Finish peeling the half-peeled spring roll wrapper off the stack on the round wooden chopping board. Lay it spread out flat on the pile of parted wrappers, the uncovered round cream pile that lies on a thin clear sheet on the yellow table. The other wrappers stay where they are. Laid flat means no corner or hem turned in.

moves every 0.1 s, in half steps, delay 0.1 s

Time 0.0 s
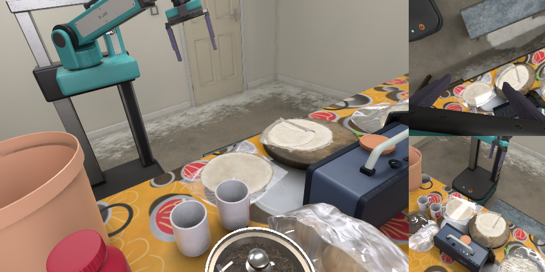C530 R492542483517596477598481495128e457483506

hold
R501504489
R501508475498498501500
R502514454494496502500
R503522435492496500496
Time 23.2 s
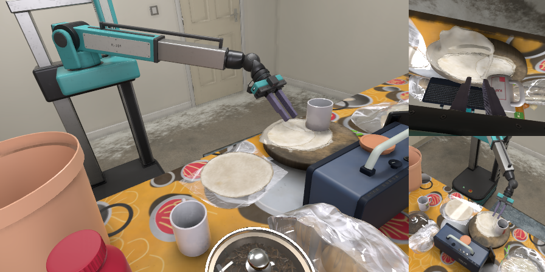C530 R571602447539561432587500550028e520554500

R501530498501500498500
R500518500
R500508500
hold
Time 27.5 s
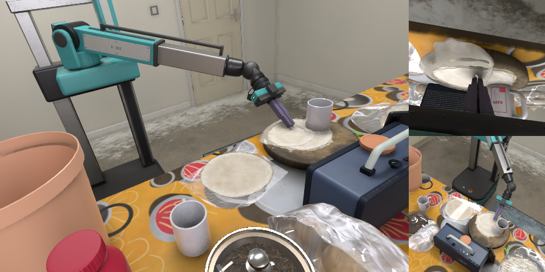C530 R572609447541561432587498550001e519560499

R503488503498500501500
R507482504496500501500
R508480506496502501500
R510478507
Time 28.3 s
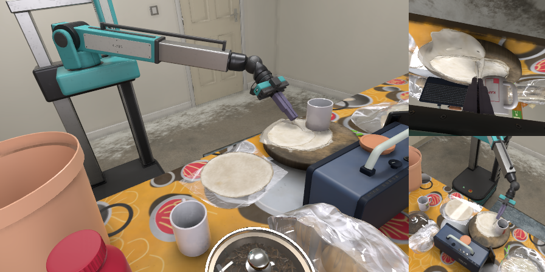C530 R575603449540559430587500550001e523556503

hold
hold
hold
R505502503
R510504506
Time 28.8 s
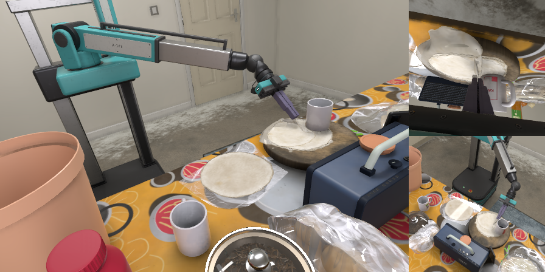C530 R576602450540559430587500550001e524555503

R512506507
R512506507
R513504509
R513504509
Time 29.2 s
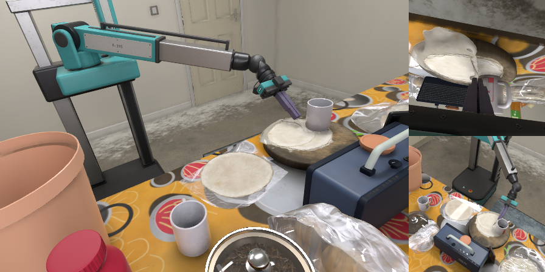C530 R579603451540559430587500550001e526556504

R512506507
R512506505
R507504504
hold
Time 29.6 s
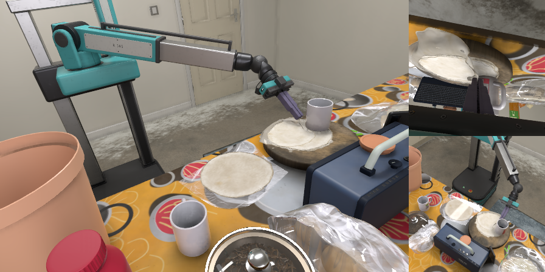C530 R581604453540559430587500550001e529557505

hold
hold
R499486498
R496474495
R492466492
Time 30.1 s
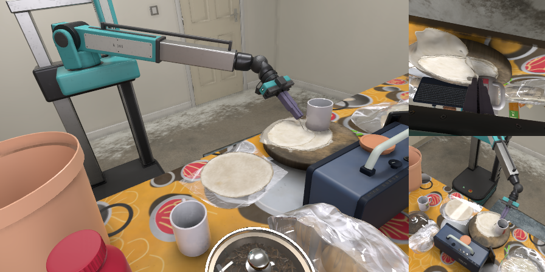C530 R581604453540559430587500550001e529556506

R489468491
R487470491
R487474491
R492482494
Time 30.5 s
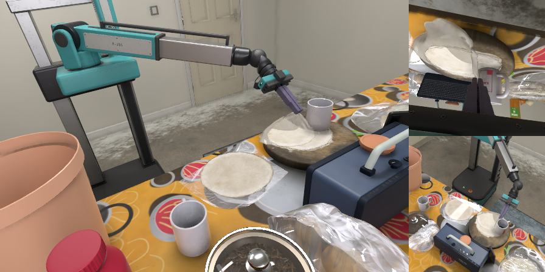C530 R579598451540559430587500550001e527550504

hold
hold
hold
R494486500
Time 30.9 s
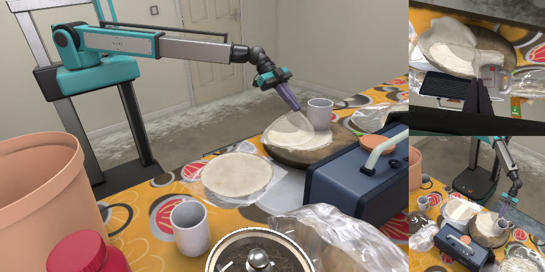C530 R578595450540559430587500550001e526548503

R487474499
R481466497
R478464496
R476466494
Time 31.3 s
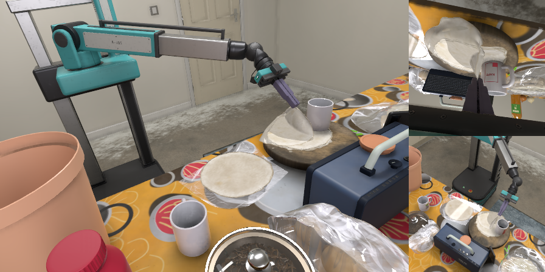C530 R575590450540559430587500550001e524545503

R473468493
R471474494
R474478495
R484486496
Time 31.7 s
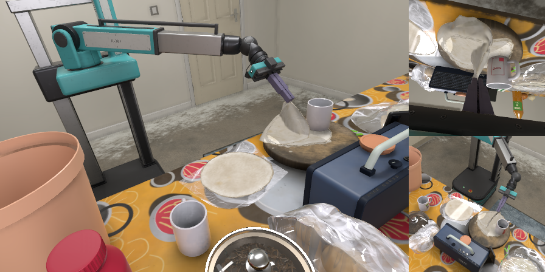C530 R570584449540559430587500550001e518539502

R495492497500502500500
R500498500
hold
hold
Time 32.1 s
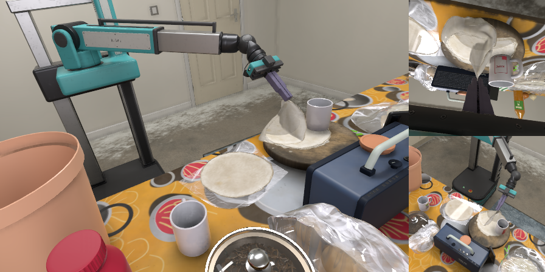C530 R568582448539559430587500549001e516537502

hold
hold
hold
hold
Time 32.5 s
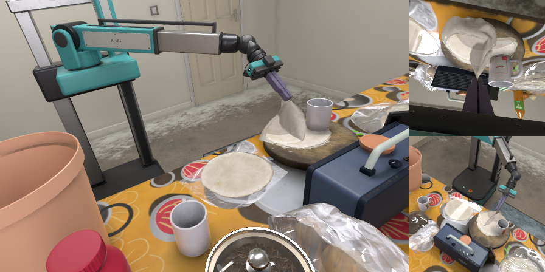C530 R568582448539559430587500549001e516537502

hold
hold
hold
hold
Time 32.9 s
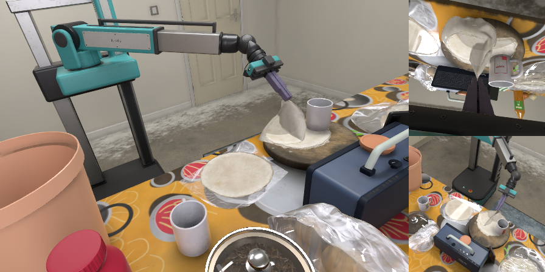C530 R568582448539559430587500549001e516537502

hold
hold
hold
hold
R511508503
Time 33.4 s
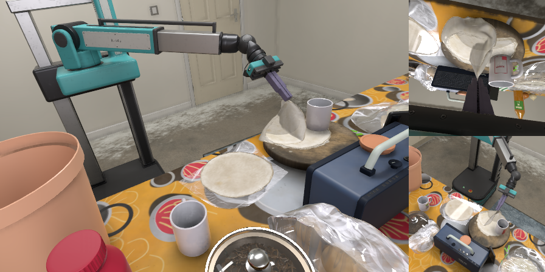C530 R568582448539559430587500549001e516537502

R523518508
R530524510
R530528510
R527530509
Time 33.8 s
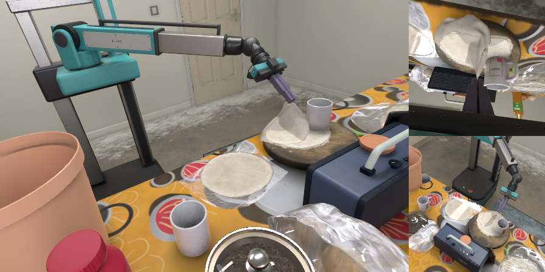C530 R573586450539559430587500549001e520540503

R526532509
R523534508
R523536508
R520538505
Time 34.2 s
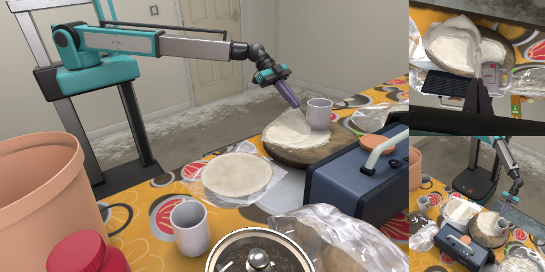C530 R578593452539559430587500549001e526546505

R516540504
R509536502
R507530502
R502518501
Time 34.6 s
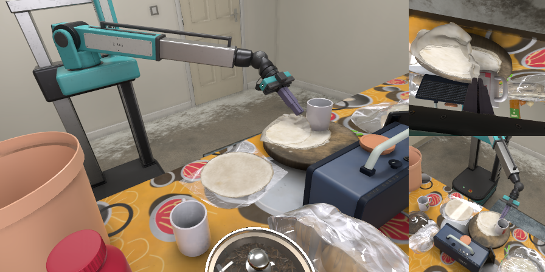C530 R581601452539559430587500549001e529553506

R500508500
hold
hold
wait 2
R504502507
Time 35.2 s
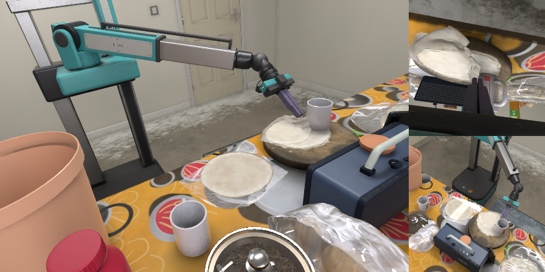C530 R581602452539559430587500549001e530555506

R506504513
R507508517
R506510515
R506510515
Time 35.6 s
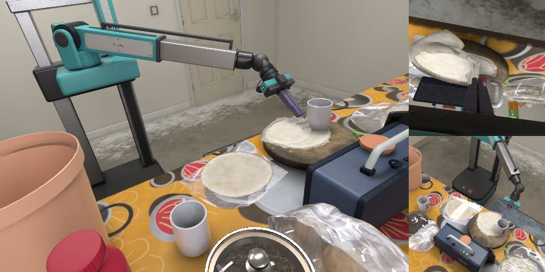C530 R582604455539559430587500549001e531556507

R504508515
R503506512
hold
hold
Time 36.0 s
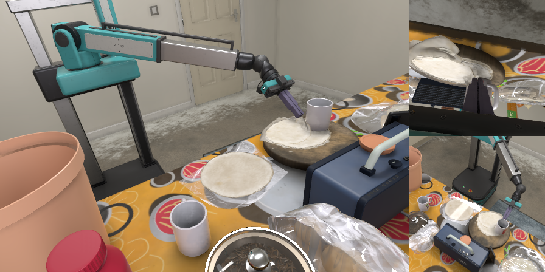C530 R583605457539559430587500549001e532558510

hold
R500498500500500500515
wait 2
R500500500
hold
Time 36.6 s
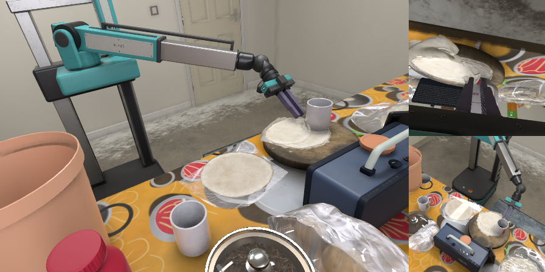C530 R583605457539559430587500549016e532558510

hold
R501500502
R504500505
R507500509
R509498510
R507494510
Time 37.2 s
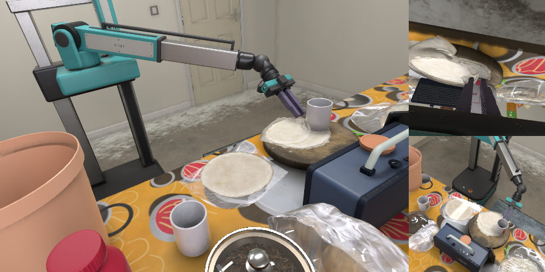C530 R584605459539559430587500549016e532558511

R501488510
R496484509
R494484510
R493486512499498502500
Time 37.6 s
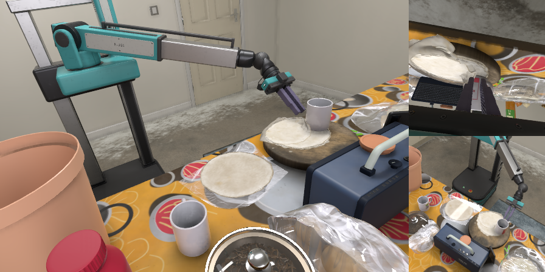C530 R584603461539559430587500549016e533556513

R491486511493496506500
R490486509489494511500
R490486509487494514500
R490486509484492517500
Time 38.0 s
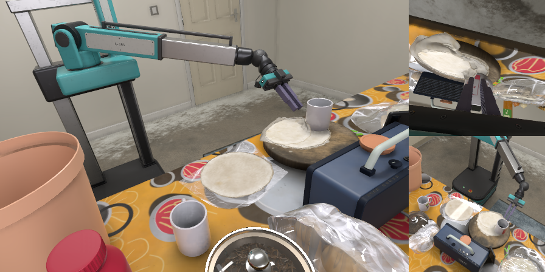C530 R583600463538558428585508552016e531554516

R488486508482492517500
R486486508481490520500
R486486508479490522500
R486486508477488523504
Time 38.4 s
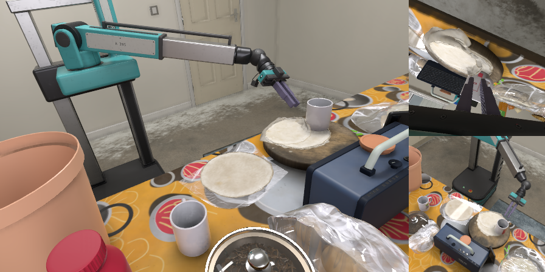C530 R580597465536554424581523554016e531554520

R486488508477488523500
R486488508475488523506
R486488508476488525500
R484488509474488526500
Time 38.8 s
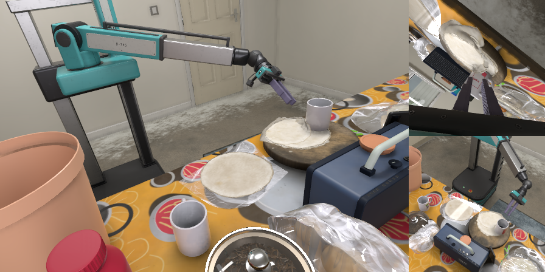C530 R577594467534546418568548555022e529556525

R483488507474486526500
R485490506474486526504
R485490506474488526500
R484490509474488526500
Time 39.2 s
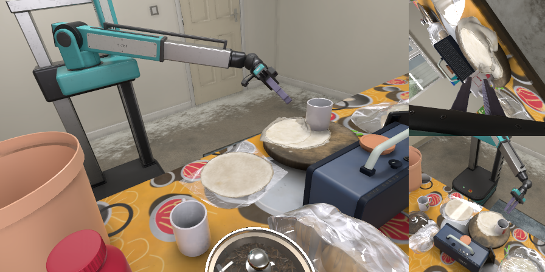C530 R574592468535537414552570550026e526559529

R484490509474486526500
R484492509474486526503
R484494509476488525500
R484494509476488525500
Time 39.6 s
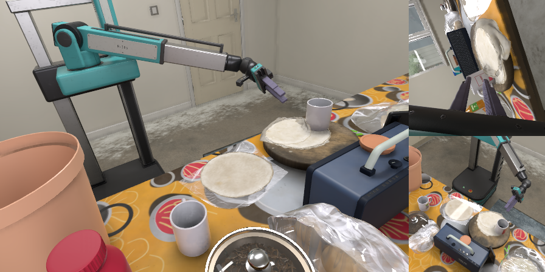C530 R570590470537527411532586539029e521563532

R483492507477488523500
R483494507477490523500
R483496507479490522500
R483498507481490520500
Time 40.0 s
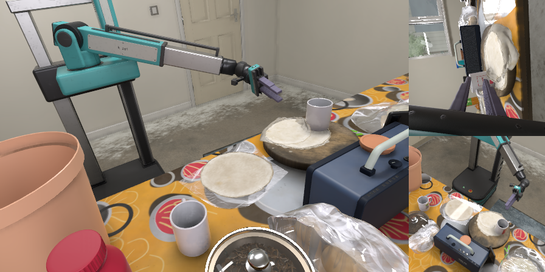C530 R567589472540520410516595528029e515567534

R483496507482490517500
R485498506483492515500
R487500506487494514500
R489502505491494511500
